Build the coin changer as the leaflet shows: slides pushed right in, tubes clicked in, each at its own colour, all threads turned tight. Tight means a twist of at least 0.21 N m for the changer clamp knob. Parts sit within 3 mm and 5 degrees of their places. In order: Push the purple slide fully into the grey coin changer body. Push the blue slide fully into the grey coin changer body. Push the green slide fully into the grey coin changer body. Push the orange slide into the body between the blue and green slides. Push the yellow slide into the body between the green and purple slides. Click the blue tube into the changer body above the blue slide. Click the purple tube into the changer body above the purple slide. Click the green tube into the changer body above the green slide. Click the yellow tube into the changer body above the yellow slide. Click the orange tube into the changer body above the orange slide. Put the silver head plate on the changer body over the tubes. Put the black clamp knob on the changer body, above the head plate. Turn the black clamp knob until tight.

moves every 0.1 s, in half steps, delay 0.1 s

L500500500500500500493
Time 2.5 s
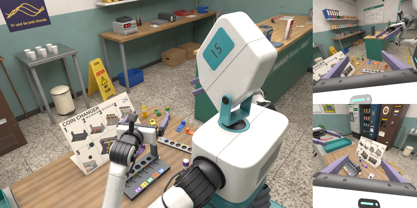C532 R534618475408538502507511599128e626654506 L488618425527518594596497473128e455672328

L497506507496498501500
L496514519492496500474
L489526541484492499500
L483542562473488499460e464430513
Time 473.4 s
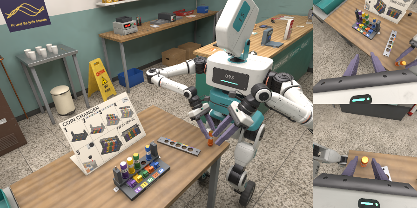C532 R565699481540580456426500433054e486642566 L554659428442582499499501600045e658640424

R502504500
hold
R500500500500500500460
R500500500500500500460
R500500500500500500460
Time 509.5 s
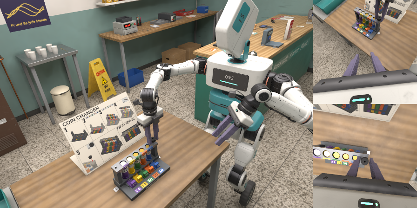C532 R484683459500600500564500577036e502621532 L554659428442582499499501600045e658640424

R500500500500396500500
R500500500500398500500
R500500500500398500500
R500500500500396500500
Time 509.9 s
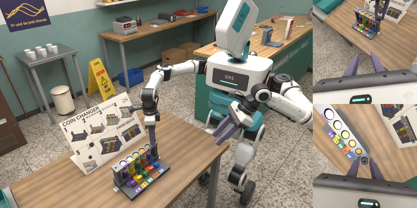C532 R484683459500600500491500600036e502622531 L554659428442582499499501600045e658640424

R500500498500396500500
R500500500498396500500
R500500500498396500500
R500500500500396500500
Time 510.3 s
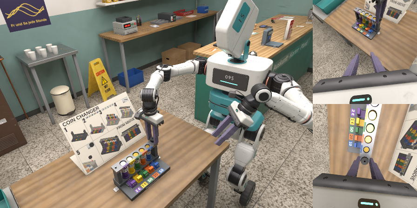C532 R484683459500600500422500563036e502622531 L554659428442582499499501600045e658640424

R500500500500398500500
R500500500500398500500
R500500500500396500500
R500500500500396500500
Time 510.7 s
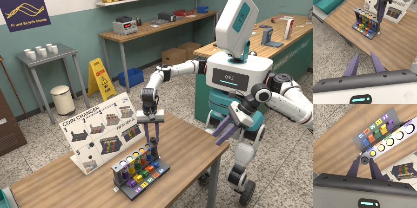C532 R484683459500600500401500489036e502623532 L554659428442582499499501600045e658640424

R500500500500398500500
R500500500500398500500
R500500500500396500500
R500500500500396500500
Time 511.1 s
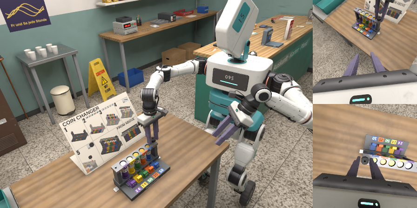C532 R484683459500600500437500422036e502623532 L554659428442582499499501600045e658640424

R500500500500396500500
R500500500500396500500
R500500500500398500500
R500500500500398500500
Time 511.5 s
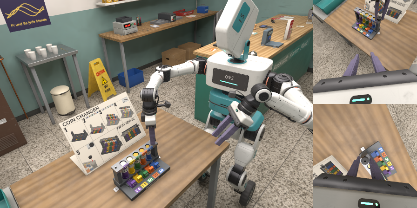C532 R484683459500600500512500401036e502624532 L554659428442582499499501600045e658640424

R500500500500396500500
R500500500500400500500
R500500500500418500500
R500500500500442500500
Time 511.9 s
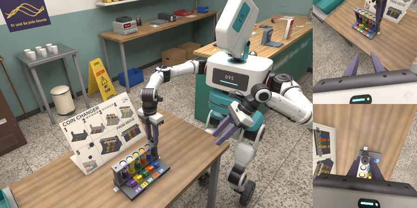C532 R484683459500600500577500436036e502624532 L554659428442582499499501600045e658640424

R500500500500470500500
hold
hold
R500500500500500502487
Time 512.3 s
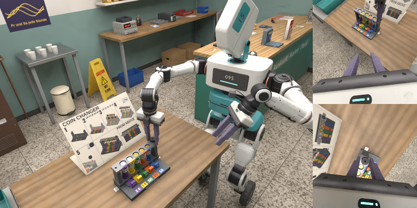C532 R484683459500600500588500452036e502624532 L554659428442582499499501600045e658640424

hold
R500500500500500500500
hold
hold
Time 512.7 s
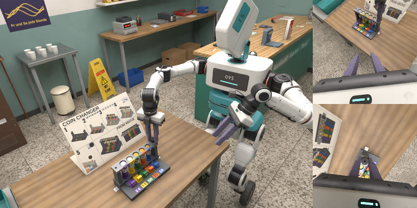C532 R484683459500600500588500453028e502624532 L554659428442582499499501600045e658640424

hold
R498500500500506500500
R498500500500534500500
R498500500500564500500
R498500500500586500500
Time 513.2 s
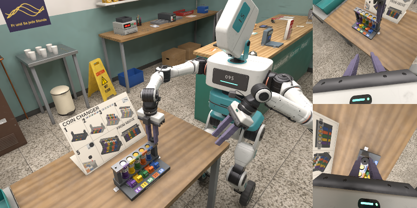C532 R484683459500600500578500438028e502624532 L554659428442582499499501600045e658640424

R498500500500600500500
R498500500500604500500
R498500500500604500500
R498500500500604500500e502492498
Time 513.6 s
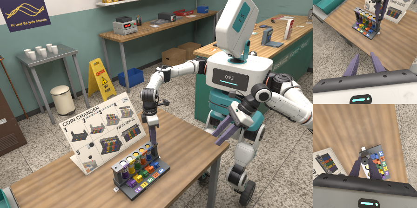C532 R484683459500600500516500401027e502624531 L554659428442582499499501600045e658640424

R500500500500604500500
R500500500500604500500
R498500500500604500500
R498500500500604500500
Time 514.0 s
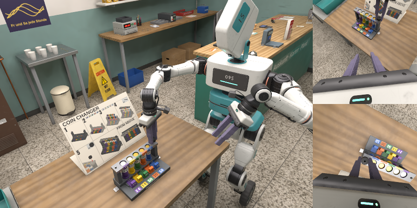C532 R484683459500600500440500420027e502623531 L554659428442582499499501600045e658641424

R498500500500604500500
R498500500500604500500
R498500500500604500500
R498500500500604500500
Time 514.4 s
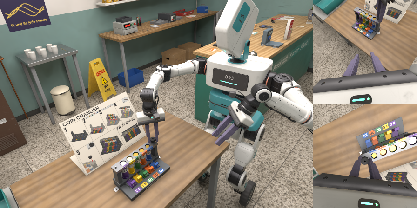C532 R484683459500600500401500486027e502623531 L554659428442582499499501600045e658641424

R498500500500604500500
R498500500500604500500
R498500500500604500500
R498498500500604500500
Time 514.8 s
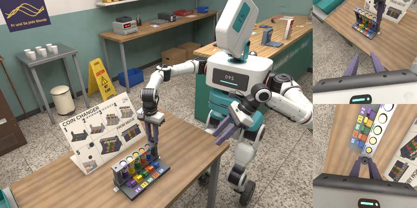C532 R484683459500600500421500561027e502623532 L554659428442582499499501600045e658641424

R498498500500604500500
R498498500500604500500
R498498500500604500500
R498498500500604500500
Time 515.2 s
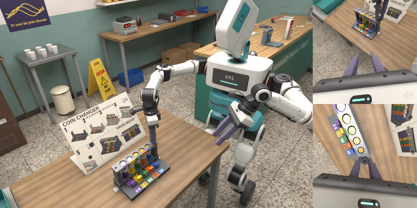C532 R484683459500600500488500599027e502622532 L554659428442582499499501600045e658641424

R498498500500604500500
R498498500500604500500
R498498500500604500500e502492500
R498498500500604500500
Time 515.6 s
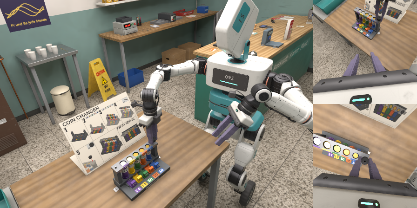C532 R484683459500600500562500578027e502622532 L554659428442582499499501600045e658641424

R498498502500600500500
R498498502500582500500
R498498502500558500500
R498498502500532500500
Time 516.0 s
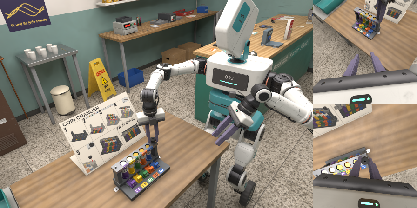C532 R484683459500600500597500523027e502621532 L554659428442582499499501600045e658640424

hold
hold
R498498502500500500510
R498498502500500500509
hold
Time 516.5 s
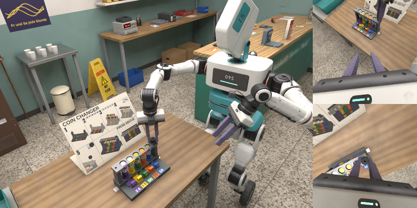C532 R484683459500600500599500513027e502621532 L554659428442582499499501600045e658640424

hold
R502500500500492500500
R502500498500466500500
R500500500500436500500
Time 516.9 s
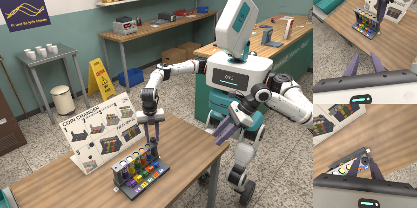C532 R484683459500600500599500515036e502621532 L554659428442582499499501600045e658640424

R500502500502412500500
R500500500500400500500
R502500500500396500500
R500500500500396500500
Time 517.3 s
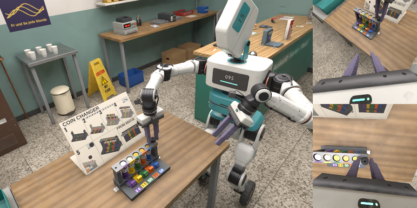C532 R484683459500600500572500570036e502621531 L554659428442582499499501600045e658640424

R500500498500396500500
R500500500500396500500
R500500500500396500500
R500500500500394500500
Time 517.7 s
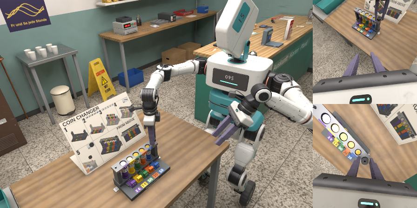C532 R484683459500600501500499600036e502622531 L554659428442582499499501600045e658640424

R500502500500394500500
R500502500500396500500
R500500500500396500500
R500498500500396498500
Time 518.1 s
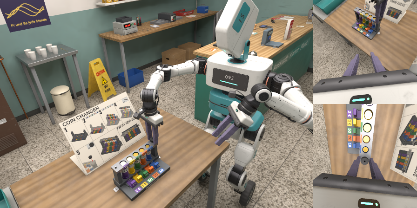C532 R484683459500600501428499570036e502623531 L554659428442582499499501600045e658640424

R500498500500396498500
R500500500500396500500
R500500500500396500500
R500500500500396500500
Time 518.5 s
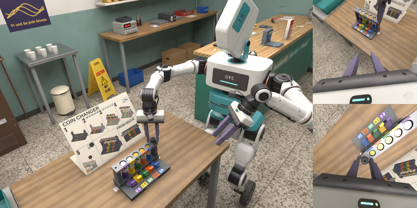C532 R484683459500600501400500497036e502623531 L554659428442582499499501600045e658640424

R500500500500394500500
R500500500500394500500
R500500500500396498500
R500500500500396498500
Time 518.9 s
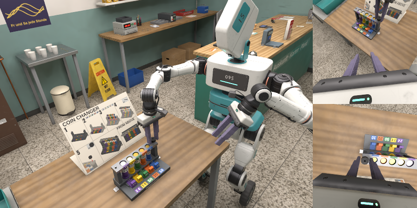C532 R484683459500600500433500426036e502623531 L554659428442582499499501600045e658640424

R500500500500396500500
R500502500500396500500
R500502500500396500500
R500500500500396500500
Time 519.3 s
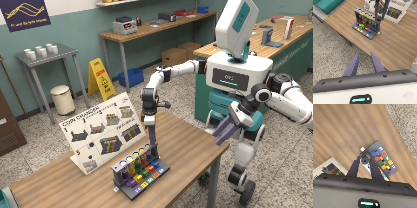C532 R484683459500600500506500400036e502624531 L554659428442582499499501600045e658640424

R500500500500396500500
R500500500500398500500
R500500500500416500500
R500500500500442500500
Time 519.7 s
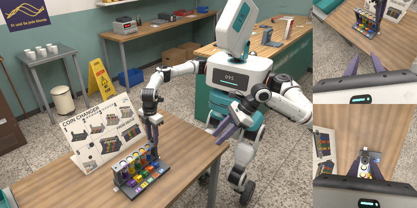C532 R484683459500600500575500434036e502624531 L554659428442582499499501600045e658640424

R500500500500470500500
R500500500500490500500
hold
R500500500500500500487
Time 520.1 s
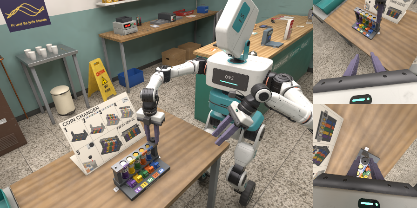C532 R484683459500600500591500457036e502624531 L554659428442582499499501600045e658640424

hold
hold
hold
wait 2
R498498500500506500500
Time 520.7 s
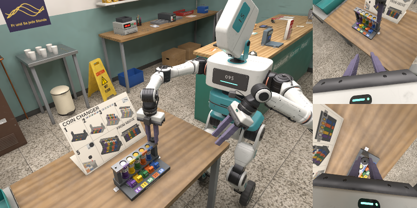C532 R484683459500600500591500458029e502624531 L554659428442582499499501600045e658640424

R498498500500534500500
R498498500500566500500
R498498500500588500500
R498498500500598500500
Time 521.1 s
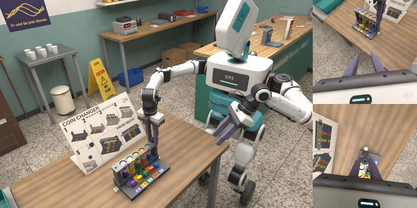C532 R484683459500600500577500436029e502624531 L554659428442582499499501600045e658640424

R498498500500604500500
R498498500500606500500e500490502
R498498500500606500500
R498498500500604500500
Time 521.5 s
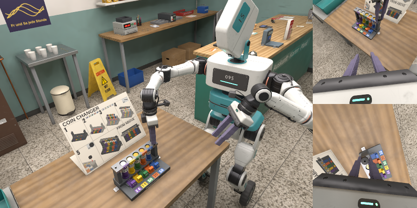C532 R484683459500600500510500400029e502624531 L554659428442582499499501600045e658640424

R498498500500604500500
R498498500500606500500
R498498500500606500500
R498498500500604500500
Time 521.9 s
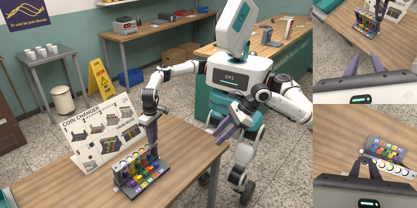C532 R484683459500600500436500423029e502623531 L554659428442582499499501600045e658640424

R498498500500604500500
R498498500500606500500
R498498500502606500500
R498498500502604500500
